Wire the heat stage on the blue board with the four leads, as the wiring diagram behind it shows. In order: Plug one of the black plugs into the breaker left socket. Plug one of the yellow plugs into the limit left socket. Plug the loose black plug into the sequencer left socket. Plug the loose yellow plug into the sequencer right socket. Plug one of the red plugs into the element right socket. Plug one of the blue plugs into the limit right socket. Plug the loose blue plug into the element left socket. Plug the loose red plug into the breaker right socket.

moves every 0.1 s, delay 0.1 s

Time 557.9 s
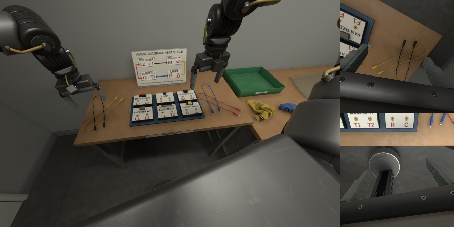C552 R535582349500600500593500536110e593500330 L407602340500600500407500464110e385519285 E479553

hold
B502500495
B507500482
L501500501 B515500465
R502501502 B521499449
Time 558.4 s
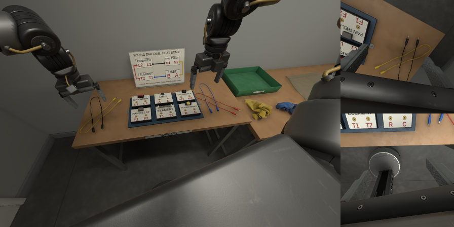C552 R536582350500600500593500536110e592500331 L407602341500600500407500464110e384519283 E479553

B526499438
R503502503 L503501504 B528498432
B529498432
R501499498 B527498436
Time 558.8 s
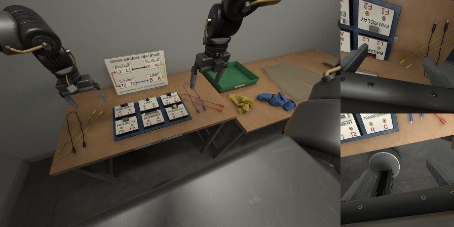C552 R536582349500600500593500536110e591500330 L407602340500600500407500464110e384519279 E479553

B523499448
B517499461
R498499498 L498499497 B510500477
B503500487
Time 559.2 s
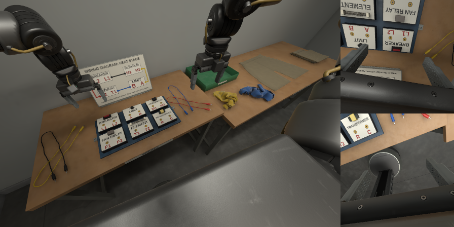C553 R536582349500600500593500536110e593500329 L407602340500600500407500464110e385519283 E479553

B500500482
B499500466
B500500450
L504500503 B500500443
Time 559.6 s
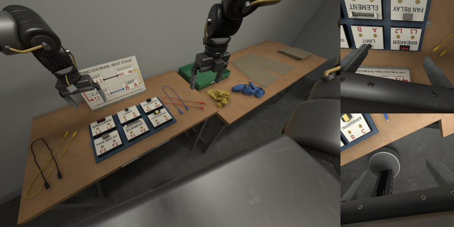C552 R536582350500600500593499536110e592500332 L407602341500600500407501464110e385519283 E479553

B500500447
B500500462
L497500497 B500500481
hold
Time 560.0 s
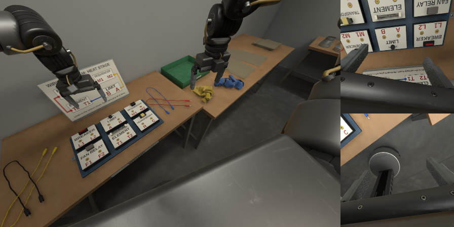C553 R535582349500600500593500536110e592500329 L407602340500600500407499464110e384519284 E479553

R495498499 L495501498
hold
hold
hold
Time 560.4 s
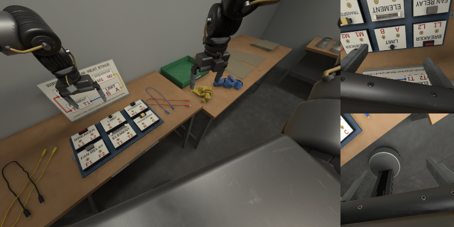C552 R536582349500600500593500536110e594499330 L407602340500600500407500464110e385519285 E479553

L501499499
hold
hold
hold
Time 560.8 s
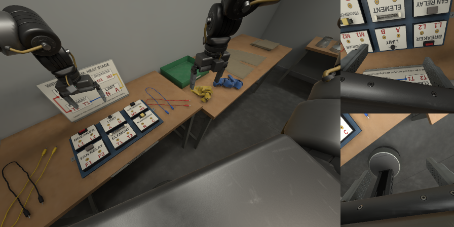C552 R535582349500600500593500536110e593500330 L407602340500600500407500464110e385519285 E479553

hold
hold
E513500
E540500
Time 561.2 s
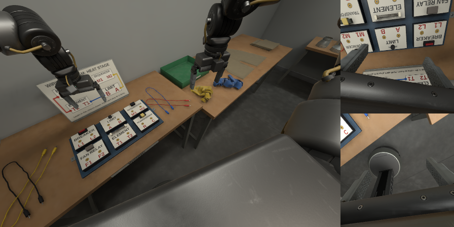C552 R536582349500600500593500536110e593499329 L407602340500600500407500464110e384519285 E479553

E574500
E606500
E626500
E631500
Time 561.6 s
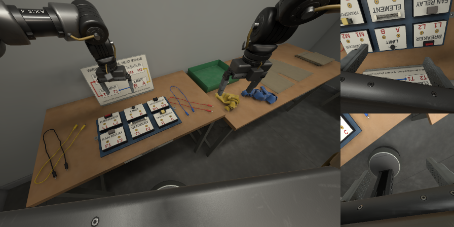C552 R570582332500600500600500505110e619499296 L445602363500600500400500495110e407519317 E497553

E618500
E592500
E556500
hold
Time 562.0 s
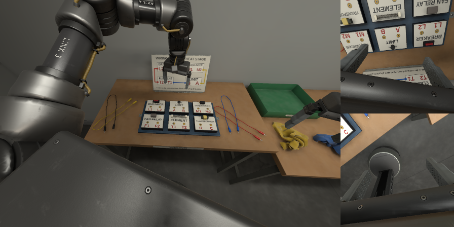C552 R608582289500600500591500459110e634499234 L511602374500600500409500541110e456519351 E525553

hold
hold
hold
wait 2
L487506499502508499484e485494501
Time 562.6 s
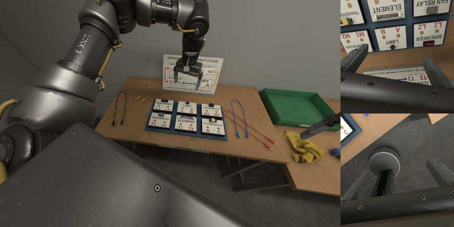C552 R611582282500600500589500453110e634499226 L520602373500600500412500547110e463519353 E528553

L473512498504517498462e467493503
L457518497505526496500e448497506
L449521495505531495460
L445522495505534494462
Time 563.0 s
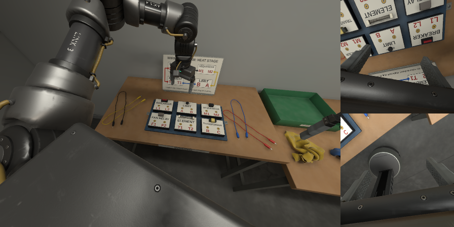C552 R611582282500600500589500453110e634500226 L513605372502600503419499559100e452517354 E528553

L446522494505535493464
L447521493504535492500
L446520492503535492484
L446519492502535492500e423533484
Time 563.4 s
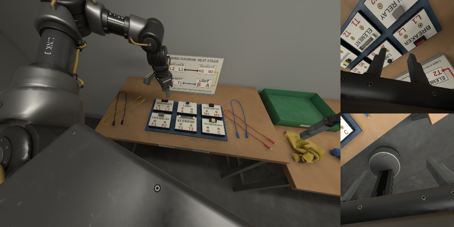C552 R611582282500600500589500453110e634500225 L490615370515599507458500591043e424523354 E528553

L444519492501536492496e424537478
L444519492500536491500
L444518491499536491500
L444518490498536492500e452530472
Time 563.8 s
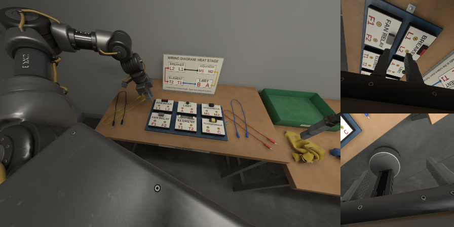C552 R611582282500600500589500453110e634499225 L472621367526597500498500600030e396536347 E528553

L443517489497537492500e465525476
L443518490496536492500e476519482
L443519490496536493500e485514489
L443522490495536494500
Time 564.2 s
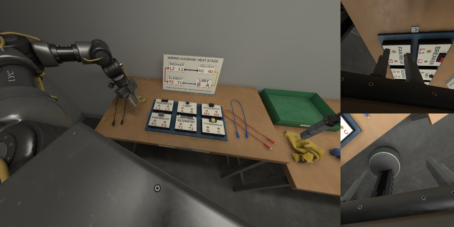C552 R611582282500600500589500453110e634499226 L450628363533593483545501589030e380546337 E528553

L444523490494535494500
L445526490493534495500
L446528491494533496500
L451529493494530498500
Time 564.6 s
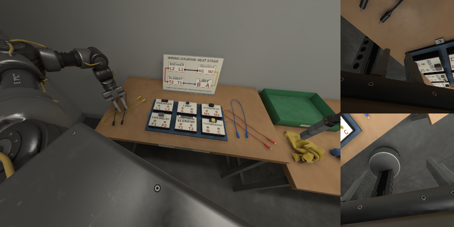C552 R611582282500600500589500453110e634500226 L425638359527587459583500555030e381549338 E528553

L457528494495526499500
L467525495496521500500
L476519496497515500500
L486511498498509500500
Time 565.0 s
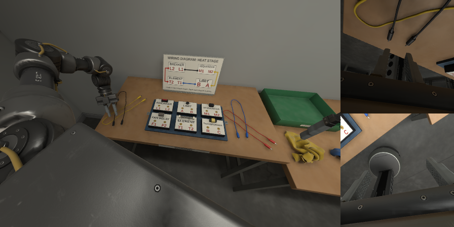C552 R611582282500600500589500453110e634499225 L408649356513583445597500523030e390553345 E528553

hold
L499501500
hold
hold
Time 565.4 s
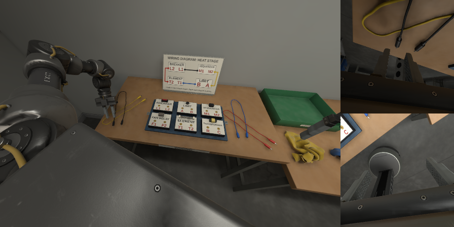C552 R611582282500600500589500453110e634499226 L405652355509582443599500516030e393554347 E528553

L501507496501499500495
L502515491501499500491
L501521488500499500500
L501522489500499500500
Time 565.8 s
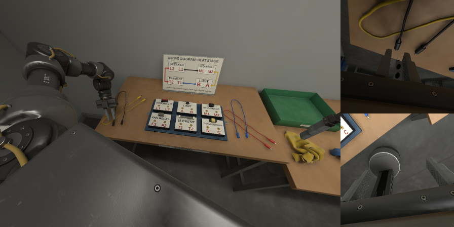C552 R611582282500600500589500453110e634500226 L405654354509582444599500516023e392556346 E528553

L501519493500499500500
L501514496e498513498
L501508498e499509499
hold
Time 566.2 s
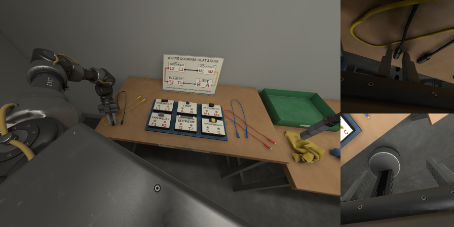C552 R611582282500600500589500453110e634499225 L405662351510582443598500517021e391560346 E528553

hold
L500500500500500500479
hold
hold
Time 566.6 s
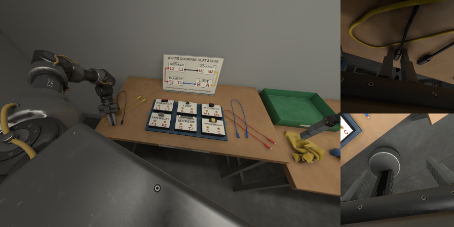C552 R611582282500600500589500453110e634499226 L405662351510582443598500517012e391561345 E528553

hold
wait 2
L503486502503501500500
L508472504506503501500
L515458507510507501500
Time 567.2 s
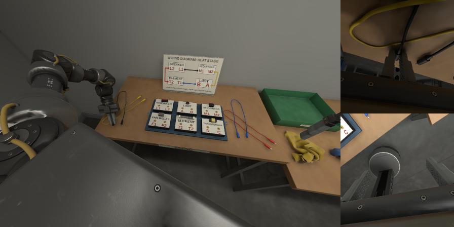C552 R611582282500600500589500453110e634499225 L406661351510582444599500517011e390560345 E528553

L521453509513510502500
L530454515519513501500
L538461519523516501500
L545470523527518499500
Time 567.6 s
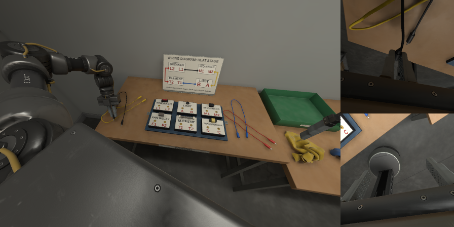C552 R611582282500600500589500453110e634499226 L412646354503590456600500508011e383551339 E528553

L551478525530520497500e503486501
L553486526530520494500e504489503
L555490526530521492500
L556494525530521490500
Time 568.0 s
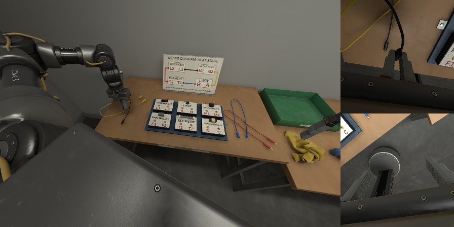C552 R611582282500600500589500453110e634499226 L432635364499600497598500479011e383545339 E528553

L558498525530521488500
L558500524529521485500
L557502523527521483500
L556505521526521481500
